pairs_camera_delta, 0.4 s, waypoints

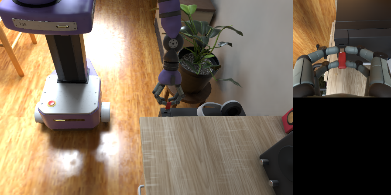R 87 26 858, -5 92 39, 99 -1 14, 12, tips 18 -14 130, 18 14 131, -18 15 130, -18 -15 131. Camera 1240, 12 -63 -77

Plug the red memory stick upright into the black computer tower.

position x=-1 y=+6 z=+8 grip=+1 thumb thumb_x=+0 thumb_y=+0 thumb_z=+0 index index_x=+0 index_y=+0 index_z=+0 middle middle_x=+0 middle_y=-11 middle_z=-5 ring ring_x=+0 ring_y=+12 ring_z=-5
